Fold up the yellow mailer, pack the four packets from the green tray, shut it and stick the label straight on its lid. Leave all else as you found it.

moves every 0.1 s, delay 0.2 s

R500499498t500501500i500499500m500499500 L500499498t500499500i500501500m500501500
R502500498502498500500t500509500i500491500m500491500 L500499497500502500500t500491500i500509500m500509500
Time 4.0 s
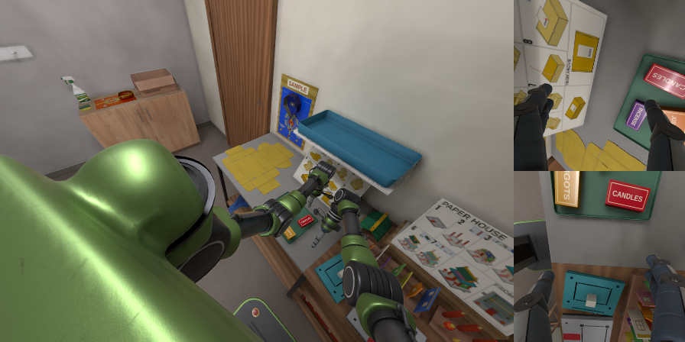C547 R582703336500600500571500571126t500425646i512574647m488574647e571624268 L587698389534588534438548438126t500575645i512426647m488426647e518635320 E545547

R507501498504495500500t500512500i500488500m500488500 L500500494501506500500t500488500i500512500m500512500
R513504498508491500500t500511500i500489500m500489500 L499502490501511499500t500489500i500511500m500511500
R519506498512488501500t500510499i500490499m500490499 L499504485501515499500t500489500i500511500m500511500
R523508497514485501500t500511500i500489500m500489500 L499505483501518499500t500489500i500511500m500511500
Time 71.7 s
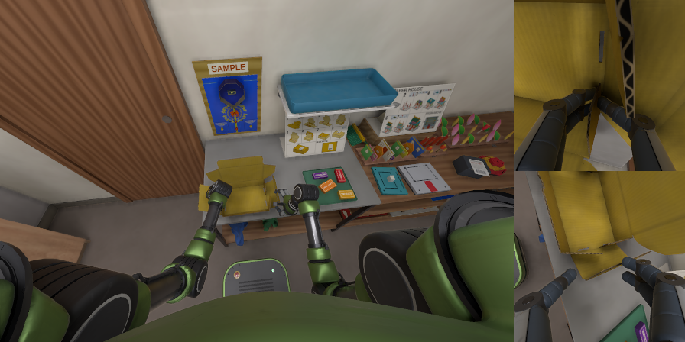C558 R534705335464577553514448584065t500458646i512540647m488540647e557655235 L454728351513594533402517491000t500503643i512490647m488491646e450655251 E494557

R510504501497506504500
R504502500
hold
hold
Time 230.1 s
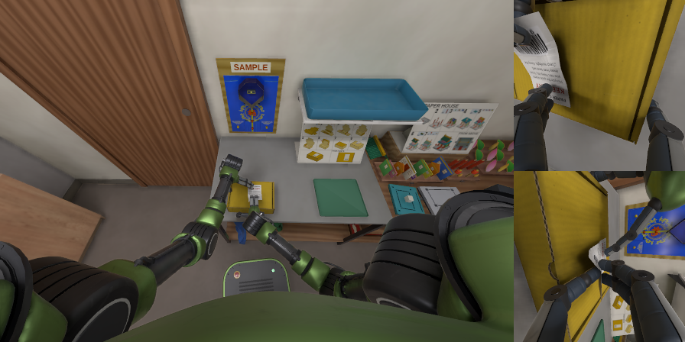C558 R499708338496544590498410544000t500494645i512507646m488507647e567655241 L478716359534594499406534503126t500575646i512426647m488426647e456647275 E494557

L500499499
hold
R500499499
hold
hold
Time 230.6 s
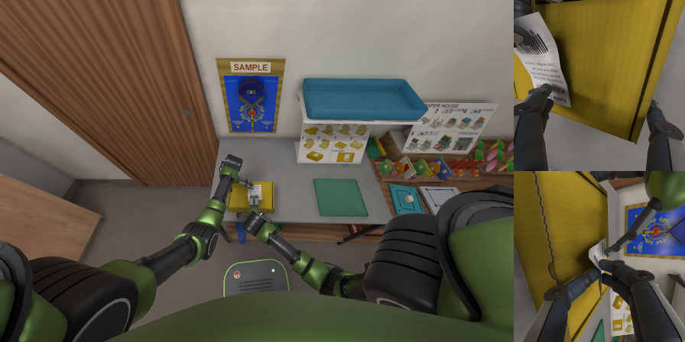C558 R499708338496544590498410544000t500494645i512507646m488507647e567655241 L478716359534594499406534503126t500575646i512426647m488426647e456647275 E494557

Rm500495498
hold
R500500499500501500500
R499500499500502500500
R499499499500503500500
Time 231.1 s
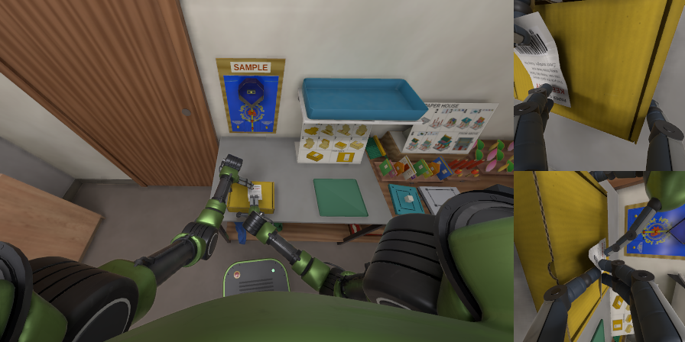C558 R499708338496544590498410544000t500494645i512507646m488507647e567655241 L478716359534594499406534503126t500575646i512426647m488426647e456647275 E494557

R499499499500504500500
R499499499500504500500 L500501499
R500500499500503500500 L499504498500500501500
R500500499 L499508498500500503500
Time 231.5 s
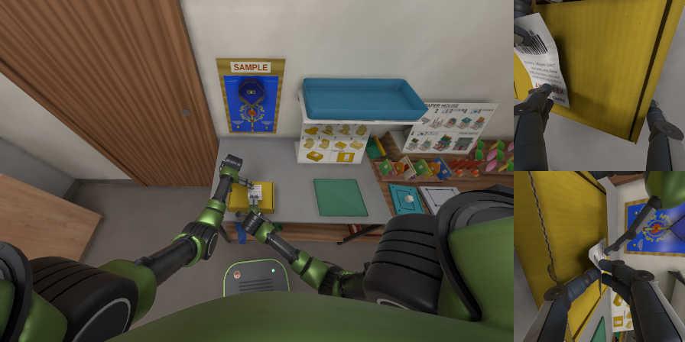C558 R499708338500544590500410544000t500494645i512507646m488507647e566655242 L478716359534594499406534503126t500575646i512426647m488426647e456647275 E494557

L499511498
L500512498
L499511498501500501500
L499510498m500502501
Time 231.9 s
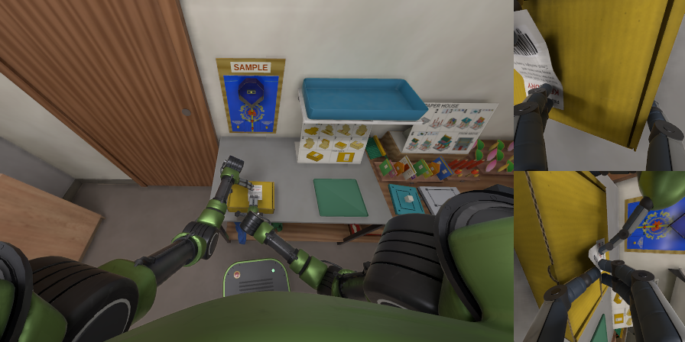C558 R499708338501544590500410544000t500494645i512506646m488507647e565655242 L478719359532595499405532504126t500575646i512424646m488423645e457647276 E494557

Rt500503499i500497499m500497499 L500509498m500504502
Rt500501500i500500501m500499500 Li500506502m500506503
Rt500498500i500502500m500502500 L502507498499500503500i500508503m500508504
Rt500497500i500503500m500503500 Li500509504m500510504
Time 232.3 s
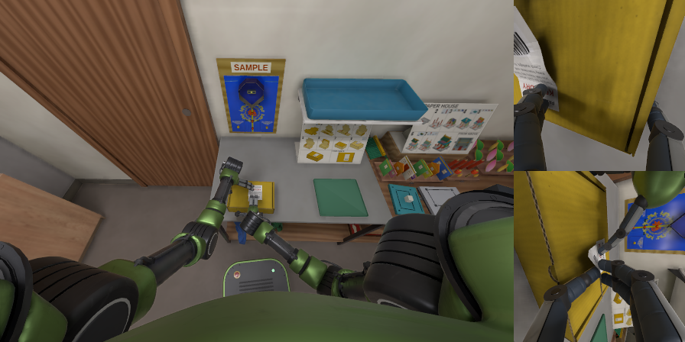C558 R499708338501544590500410544000t500493646i512507646m488508647e565655243 L478721359534594500406534504126t500575646i512421644m488420644e457647276 E494557

Rt500496500i500504500m500504500 Li500510504m500511504
Rt500491500i500509500m500508500 Li500511505m500512505
Rt500489500m500507500 Lm500512505
Rt500489499 Li500512505m500513506
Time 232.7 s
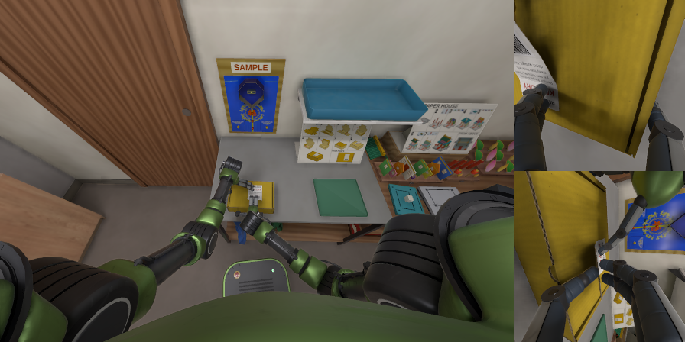C558 R499708338501544590500410544005t500489646i512511646m488511647e565655243 L478720359535594499406535504126t500575646i512422645m488421644e456647276 E494557

Rt500492500m500503500 Li500512505m500514506
Rt500495500 Li500513505
Rt500497500 Li500513505m500515505
Rt500498500 Li500514505m500515505
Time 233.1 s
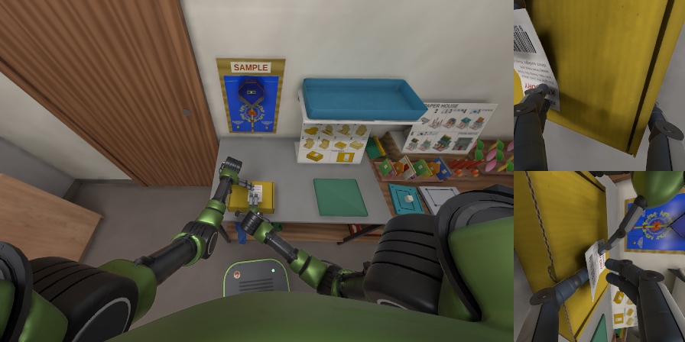C558 R499708338501544590500410544020t500479645i512517646m488517647e565655243 L478720359535594499406535504126t500575646i512423645m488422645e456647276 E494557

Rt500499500 Lm500516505
Rt500500501 Li500514505m500516505
Li500515505m500516505
Rt500501501
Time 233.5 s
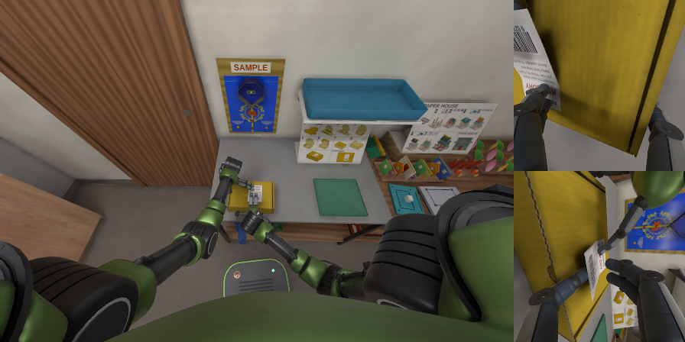C558 R499708338501544590501410544021t500479645i512517646m488517647e565655243 L478720359535594499407535505126t500575646i512424646m488424646e456647276 E494557

Rt500501500 Li500515505m500517506
R500500499t500502500 Li500515505
R500499498
R500499497499500500500 Li500516505m500518506
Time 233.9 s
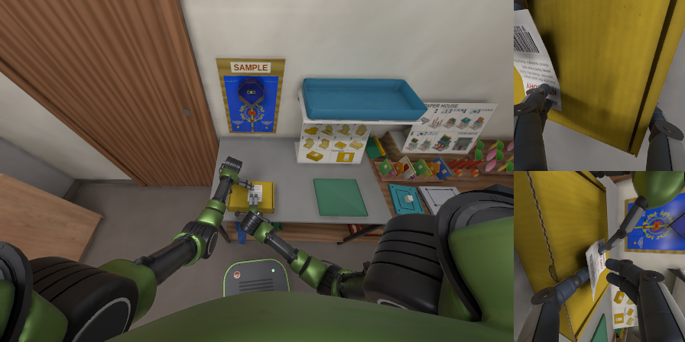C558 R499708338501544590501410544020t500480646i512517646m488517647e565655243 L478720359535594499407535505126t500575646i512425646m488424646e456647276 E494557

R500498495t500502499
R500498493498500500500
R500498491498500500500 Li500516505m500518506
R500498491498500500500t500503499 Lm500519506
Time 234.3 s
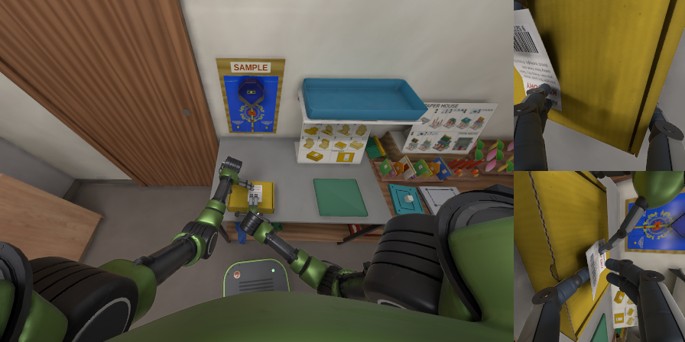C558 R499708337501545589501411545020t500480646i512517646m488517647e565655242 L478720359536593499407536505126t500575646i512425646m488424646e456647276 E494557

R500498491498500500500t500504498
R500498493 Li500517505
Lm500520506
Rt500504498
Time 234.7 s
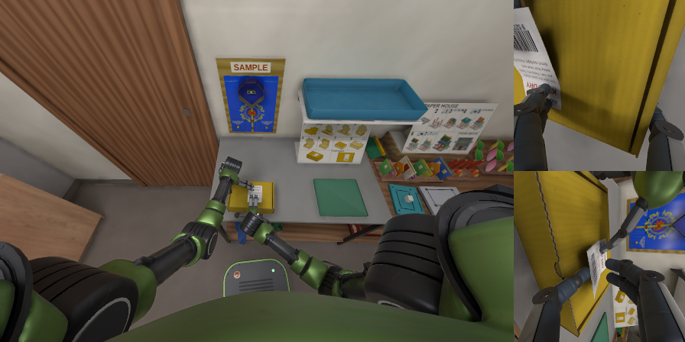C558 R499707336501546589501411546019t500481646i512517646m488517647e566655242 L478720359536593499407536505126t500575646i512425646m488424646e456647276 E494557

hold
Rt500502499 Lm500520506
Rt500499501 L498508498m500520506
R499500500t500498501 Lm500521506
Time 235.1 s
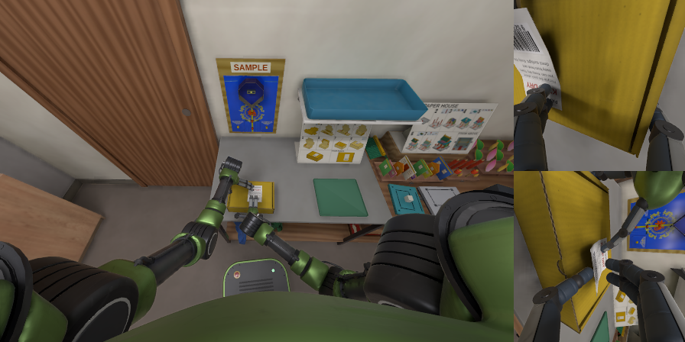C558 R499707335501547588501412547016t500484645i512517646m488517647e566655242 L478720359536593499407536505126t500575646i512426646m488425646e456647276 E494557

R499500499499500500500
R499500497498500500500 Li500517506
R500500496498500500500
R500500495498500500500
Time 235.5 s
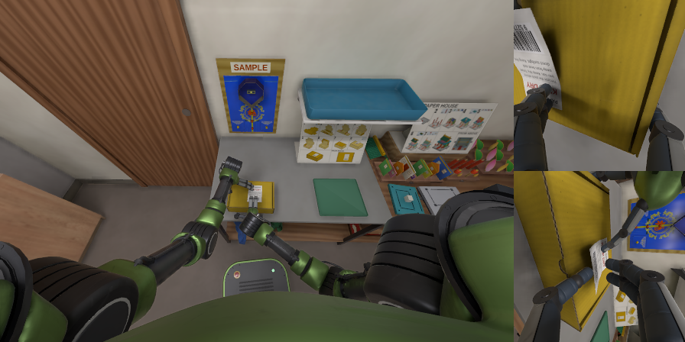C558 R499707334501548588501412548018t500482646i512517646m488517647e566655242 L478720359536593499407536505126t500575646i512426646m488425646e456647276 E494557

R500500496498500500500 Lm500521506
hold
hold
Lm500522506
